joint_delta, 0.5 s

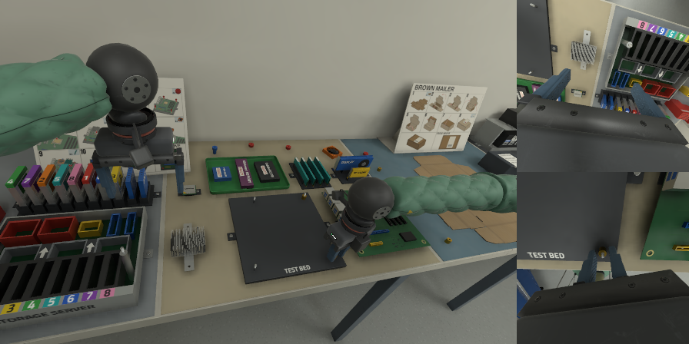R joints 74 47 -86 138 -103 93 -104, 493 -110 833, 0 0 -100, 25 -97 0, 23. L joints 96 69 -84 128 99 -98 60, 583 325 1024, -1 -1 -100, 0 100 -1, 110. Torso joints 586. Base. Camera 208 247 1380, 72 -27 -64, -23 -96 14

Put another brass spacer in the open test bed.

R521628533526549494507500 B500500500
